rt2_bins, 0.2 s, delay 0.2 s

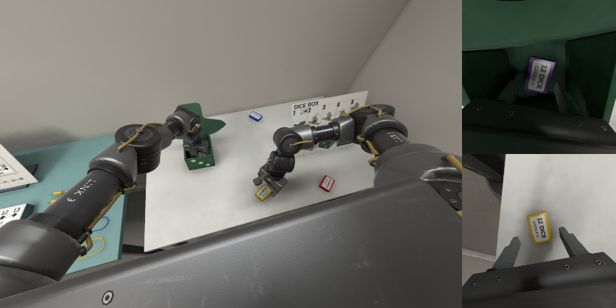R 334 -242 75, -5 9 -99, 89 46 0, 76. L 605 22 48, 7 -3 -100, -39 -92 0, 62. Base. Camera 118 -18 766, 53 -14 -84, -26 -97 0

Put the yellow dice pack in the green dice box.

0 128 128 115 128 128 128 78 128 129 145 128 128 128 111 128 128 128
